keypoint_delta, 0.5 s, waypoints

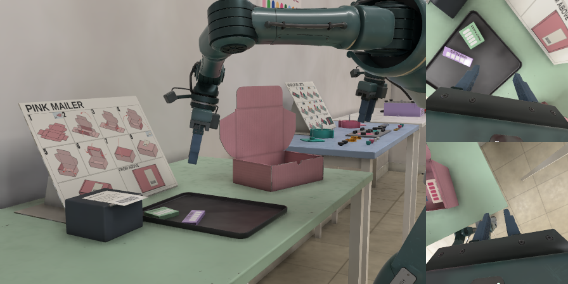R 495 143 1577, -15 98 15, 71 1 70, 30. L -50 198 1177, -20 98 0, -3 0 100, 74. Base. Camera 326, 0 14 99, 100 1 0

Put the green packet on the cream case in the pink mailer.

R500500500 L451525452455501452562500489 B500500500
